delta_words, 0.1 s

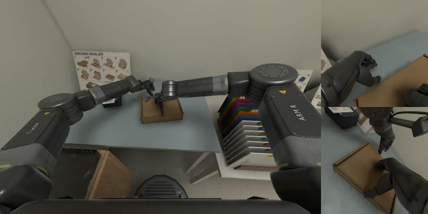R -5 494 425, 2 100 -6, -33 6 94, 92, tips 15 -7 124, 21 100 125, 4 101 125, -13 101 122, -28 101 104. L -56 511 587, 39 92 10, -5 13 -99, 33, tips 15 -22 125, 21 -70 126, 4 -70 126, -13 -70 122, -27 -73 109. Base. Head 0 49. Camera 586, 0 76 66, 100 0 0

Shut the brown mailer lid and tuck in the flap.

R right 1 down 4 near 3 tipnear 1 close 1t500500500i500501500m500496501r500500500l501500501 L up 1 close 1t501499500m500500500r500500500l500500500 B500500500
